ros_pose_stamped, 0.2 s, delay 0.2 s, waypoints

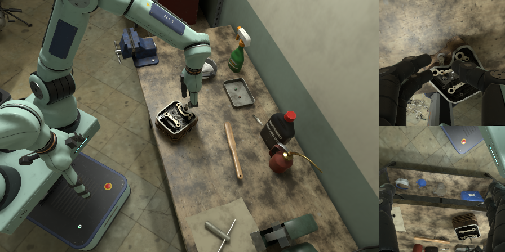R 349 23 241, 11 13 -99, -75 66 0, 152, tips 0 -92 177, 15 90 179, -15 90 179. L 496 485 140, 0 0 -100, 64 -77 0, 32, tips 0 28 177, 15 -27 178, -15 -27 178. Camera 714 -98 988, -16 48 -86, 89 46 9
right_pose: {position: {x: 0.3490, y: 0.0235, z: 0.2414}, orientation: {x: -0.408, y: 0.909, z: 0.037, w: 0.078}}
right_gripper: {position: 0.1523}
right_thumb: {thumb_x: 0.0000, thumb_y: -0.0922, thumb_z: 0.1766}
right_index: {index_x: 0.0152, index_y: 0.0900, index_z: 0.1786}
right_middle: {middle_x: -0.0152, middle_y: 0.0902, middle_z: 0.1786}
left_pose: {position: {x: 0.4956, y: 0.4855, z: 0.1404}, orientation: {x: 0.941, y: 0.340, z: 0.001, w: 0.001}}
left_gripper: {position: 0.0321}
left_thumb: {thumb_x: 0.0000, thumb_y: 0.0279, thumb_z: 0.1767}
left_index: {index_x: 0.0152, index_y: -0.0267, index_z: 0.1780}
left_middle: {middle_x: -0.0152, middle_y: -0.0265, middle_z: 0.1783}

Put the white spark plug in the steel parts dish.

right_pose: {position: {x: 0.3485, y: 0.0235, z: 0.2415}, orientation: {x: -0.409, y: 0.908, z: 0.036, w: 0.080}}
right_thumb: {thumb_x: 0.0000, thumb_y: -0.0921, thumb_z: 0.1767}
right_index: {index_x: 0.0152, index_y: 0.0897, index_z: 0.1787}
right_middle: {middle_x: -0.0152, middle_y: 0.0899, middle_z: 0.1787}
left_pose: {position: {x: 0.4954, y: 0.4863, z: 0.1285}, orientation: {x: 0.942, y: 0.336, z: 0.001, w: -0.001}}
left_gripper: {position: 0.0228}
left_thumb: {thumb_x: 0.0000, thumb_y: 0.0229, thumb_z: 0.1767}
left_index: {index_x: 0.0152, index_y: -0.0217, index_z: 0.1780}
left_middle: {middle_x: -0.0152, middle_y: -0.0205, middle_z: 0.1783}
